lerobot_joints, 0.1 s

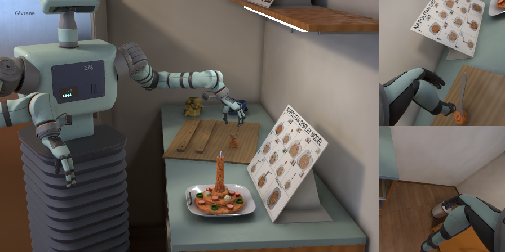R joints 49 67 -46 135 76 -103 105, 419 -203 216, 0 0 -100, 100 0 0, 81, tips 13 -10 103, 18 89 104, 3 90 105. L joints -45 41 51 112 80 -70 16, 151 641 137, -3 7 -100, -89 -46 0, 45, tips 12 -10 105, 18 -68 105, 4 -68 105. Torso joints 306. Base. Camera 1555 -618 752, -76 56 -32, 59 81 0
{"right_j1.pos": 49.0, "right_j2.pos": 66.8, "right_j3.pos": -46.5, "right_j4.pos": 134.5, "right_j5.pos": 76.5, "right_j6.pos": -103.2, "right_j7.pos": 104.9, "right_grip.pos": 100, "right_thumb_x.pos": 12.7, "right_thumb_y.pos": -10.3, "right_thumb_z.pos": 103.3, "right_index_x.pos": 17.8, "right_index_y.pos": 89.0, "right_index_z.pos": 104.3, "right_middle_x.pos": 3.4, "right_middle_y.pos": 89.6, "right_middle_z.pos": 105.3, "left_j1.pos": -45.3, "left_j2.pos": 40.5, "left_j3.pos": 51.3, "left_j4.pos": 111.6, "left_j5.pos": 80.4, "left_j6.pos": -70.4, "left_j7.pos": 16.0, "left_grip.pos": 56, "left_thumb_x.pos": 12.2, "left_thumb_y.pos": -10.5, "left_thumb_z.pos": 104.5, "left_index_x.pos": 18.1, "left_index_y.pos": -67.8, "left_index_z.pos": 105.4, "left_middle_x.pos": 3.6, "left_middle_y.pos": -68.4, "left_middle_z.pos": 105.3, "t1.pos": 306.1, "forward.pos": 0.0, "left.pos": 0.0, "turn_left.pos": 0.0}

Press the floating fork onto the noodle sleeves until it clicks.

{"right_j1.pos": 48.9, "right_j2.pos": 66.7, "right_j3.pos": -46.6, "right_j4.pos": 134.4, "right_j5.pos": 76.3, "right_j6.pos": -103.2, "right_j7.pos": 104.9, "right_grip.pos": 100, "right_thumb_x.pos": 12.6, "right_thumb_y.pos": -10.3, "right_thumb_z.pos": 103.3, "right_index_x.pos": 17.8, "right_index_y.pos": 89.0, "right_index_z.pos": 104.3, "right_middle_x.pos": 3.4, "right_middle_y.pos": 89.6, "right_middle_z.pos": 105.3, "left_j1.pos": -44.1, "left_j2.pos": 37.2, "left_j3.pos": 52.1, "left_j4.pos": 104.8, "left_j5.pos": 80.3, "left_j6.pos": -68.0, "left_j7.pos": 13.0, "left_grip.pos": 56, "left_thumb_x.pos": 12.4, "left_thumb_y.pos": -10.8, "left_thumb_z.pos": 104.5, "left_index_x.pos": 18.1, "left_index_y.pos": -67.9, "left_index_z.pos": 105.4, "left_middle_x.pos": 3.6, "left_middle_y.pos": -68.6, "left_middle_z.pos": 105.4, "t1.pos": 306.9, "forward.pos": 0.2, "left.pos": -0.2, "turn_left.pos": 0.0}
